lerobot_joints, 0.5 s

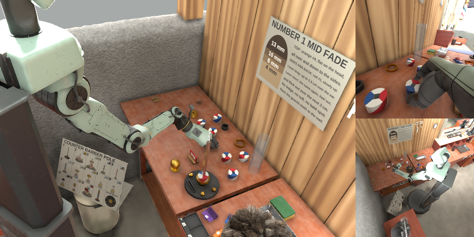R joints 4 27 53 -57 -71 127, 710 -221 784, 45 -30 -84, -30 -94 17, 25, tips 21 24 148, 20 85 150, 8 52 85, -13 48 75. Torso joints 671. Base. Camera -323 -575 1836, 68 37 -64, 51 -86 5
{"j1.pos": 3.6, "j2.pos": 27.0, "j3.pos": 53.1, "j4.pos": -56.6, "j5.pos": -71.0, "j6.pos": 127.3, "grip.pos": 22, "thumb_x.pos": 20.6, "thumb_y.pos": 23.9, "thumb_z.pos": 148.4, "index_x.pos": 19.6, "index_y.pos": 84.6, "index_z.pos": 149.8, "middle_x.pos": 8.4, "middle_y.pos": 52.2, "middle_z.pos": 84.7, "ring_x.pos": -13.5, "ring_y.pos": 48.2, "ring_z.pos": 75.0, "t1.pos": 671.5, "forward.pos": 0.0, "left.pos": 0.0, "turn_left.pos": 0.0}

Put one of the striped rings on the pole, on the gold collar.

{"j1.pos": 3.6, "j2.pos": 26.2, "j3.pos": 57.2, "j4.pos": -55.9, "j5.pos": -72.9, "j6.pos": 124.5, "grip.pos": 9, "thumb_x.pos": 20.5, "thumb_y.pos": 34.6, "thumb_z.pos": 146.5, "index_x.pos": 21.6, "index_y.pos": 74.7, "index_z.pos": 148.0, "middle_x.pos": 8.4, "middle_y.pos": 52.2, "middle_z.pos": 78.0, "ring_x.pos": -13.5, "ring_y.pos": 49.4, "ring_z.pos": 70.2, "t1.pos": 671.5, "forward.pos": 0.1, "left.pos": 0.0, "turn_left.pos": 0.0}
